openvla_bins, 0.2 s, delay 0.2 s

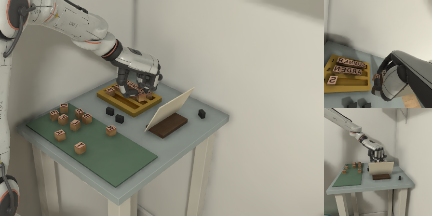R -63 -41 1310, 5 81 59, 92 -27 29, 7, tips 24 46 155, 25 85 157, 9 64 89, -14 60 79, -31 60 72. Camera 769, 6 -83 -55

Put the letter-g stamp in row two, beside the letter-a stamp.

127 124 141 130 106 112 0 128 128 128 128 128 128 128 128 128 128 128 128 128 128 128
